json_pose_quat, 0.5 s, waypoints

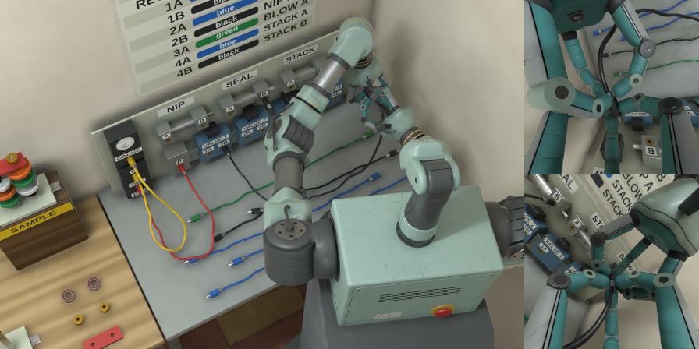R 568 -65 276, 88 47 -4, 44 -81 40, 11, tips 0 -13 132, 12 7 132, -12 7 132. L 588 -64 269, 6 -25 -97, -61 76 -23, 13, tips 0 18 131, 11 -6 131, -10 -5 130. Base. Camera -505 324 1761, 51 -5 -86, -11 -99 -1
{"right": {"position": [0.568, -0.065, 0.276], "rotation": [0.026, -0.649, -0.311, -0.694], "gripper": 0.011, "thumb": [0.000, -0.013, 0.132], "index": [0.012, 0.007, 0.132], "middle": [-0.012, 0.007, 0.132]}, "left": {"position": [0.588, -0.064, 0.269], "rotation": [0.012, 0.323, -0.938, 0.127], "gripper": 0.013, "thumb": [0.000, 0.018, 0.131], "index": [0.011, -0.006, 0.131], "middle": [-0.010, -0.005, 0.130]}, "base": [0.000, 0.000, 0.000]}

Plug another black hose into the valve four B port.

{"right": {"gripper": 0.000, "thumb": [0.000, -0.003, 0.127], "index": [-0.001, 0.000, 0.124], "middle": [0.001, -0.001, 0.124]}, "left": {"position": [0.588, -0.063, 0.269], "gripper": 0.000, "thumb": [0.000, 0.008, 0.124], "index": [0.007, 0.003, 0.125], "middle": [-0.009, 0.001, 0.127]}}
